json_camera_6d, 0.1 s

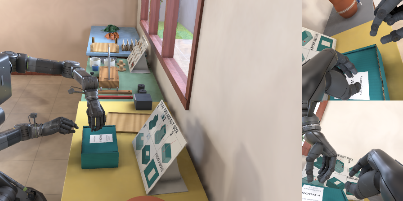R -360 134 1384, 79 36 50, 60 -64 -48, 5, tips 15 33 124, 16 61 125, 6 44 74, -10 41 66, -21 39 60. L -295 135 1478, -15 91 38, -53 -40 75, 18, tips 15 -30 124, 21 -63 125, 4 -63 125, -13 -64 121, -27 -67 109. Base. Camera 925, 7 -90 -42
{"right": {"position": [-0.360, 0.134, 1.384], "rotation": [-0.144, -0.678, 0.721, 0.600, -0.639, -0.482], "gripper": 0.005, "thumb": [0.015, 0.033, 0.124], "index": [0.016, 0.061, 0.125], "middle": [0.006, 0.044, 0.074], "ring": [-0.010, 0.041, 0.066], "little": [-0.021, 0.039, 0.060]}, "left": {"position": [-0.295, 0.135, 1.478], "rotation": [-0.838, 0.088, -0.539, -0.526, -0.397, 0.752], "gripper": 0.018, "thumb": [0.015, -0.030, 0.124], "index": [0.021, -0.063, 0.125], "middle": [0.004, -0.063, 0.125], "ring": [-0.013, -0.064, 0.121], "little": [-0.027, -0.067, 0.109]}, "base": [0.000, 0.000, 0.000]}

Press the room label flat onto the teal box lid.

{"right": {"position": [-0.360, 0.135, 1.384], "rotation": [-0.144, -0.677, 0.722, 0.600, -0.640, -0.481], "gripper": 0.005, "thumb": [0.015, 0.032, 0.124], "index": [0.016, 0.061, 0.126], "middle": [0.006, 0.044, 0.074], "ring": [-0.010, 0.041, 0.065], "little": [-0.021, 0.039, 0.060]}, "left": {"position": [-0.295, 0.135, 1.479], "rotation": [-0.837, 0.088, -0.540, -0.526, -0.396, 0.752], "gripper": 0.019, "thumb": [0.015, -0.030, 0.124], "index": [0.021, -0.063, 0.125], "middle": [0.004, -0.064, 0.126], "ring": [-0.013, -0.065, 0.122], "little": [-0.027, -0.066, 0.109]}, "base": [0.000, 0.000, 0.000]}
